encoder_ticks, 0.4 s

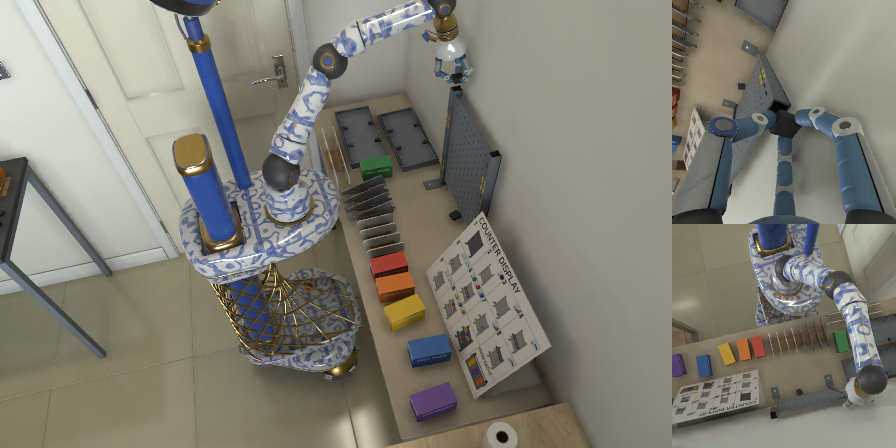R joints -35 40 -66 50 39 91 -7, 631 58 1264, 26 -2 -96, 96 -8 26, 26, tips 0 -19 146, 19 12 146, -19 12 146. Torso joints 578. Base. Camera -12 -1077 2217, 12 60 -79, 95 -29 -8
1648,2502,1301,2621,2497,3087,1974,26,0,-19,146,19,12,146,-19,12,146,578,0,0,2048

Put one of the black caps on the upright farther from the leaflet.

1636,2505,1308,2665,2489,3065,1956,12,0,-6,140,-4,2,133,4,3,133,578,0,0,2048
